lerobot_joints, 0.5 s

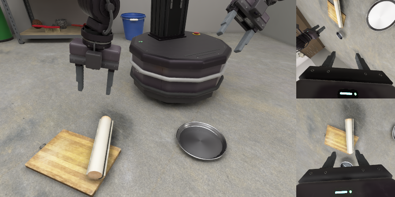R joints 1 92 -34 104 -64 -15 128, 297 -513 280, -8 -18 -98, 41 89 -19, 62. L joints 14 11 -37 110 -59 -42 88, 395 -139 390, 23 -75 -62, 48 64 -60, 64. Torso joints 214. Camera 710 -579 524, -71 40 -58, 48 88 2
{"right_j1.pos": 1.4, "right_j2.pos": 92.1, "right_j3.pos": -34.4, "right_j4.pos": 104.3, "right_j5.pos": -64.1, "right_j6.pos": -14.6, "right_j7.pos": 127.6, "right_grip.pos": 56, "left_j1.pos": 13.6, "left_j2.pos": 11.1, "left_j3.pos": -37.3, "left_j4.pos": 109.8, "left_j5.pos": -59.2, "left_j6.pos": -41.6, "left_j7.pos": 87.8, "left_grip.pos": 58, "t1.pos": 214.2}

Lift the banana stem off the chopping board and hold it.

{"right_j1.pos": 1.4, "right_j2.pos": 92.3, "right_j3.pos": -34.4, "right_j4.pos": 104.4, "right_j5.pos": -64.1, "right_j6.pos": -14.5, "right_j7.pos": 127.6, "right_grip.pos": 56, "left_j1.pos": 26.5, "left_j2.pos": 7.3, "left_j3.pos": -34.7, "left_j4.pos": 91.1, "left_j5.pos": -72.9, "left_j6.pos": -17.3, "left_j7.pos": 99.5, "left_grip.pos": 58, "t1.pos": 213.7}
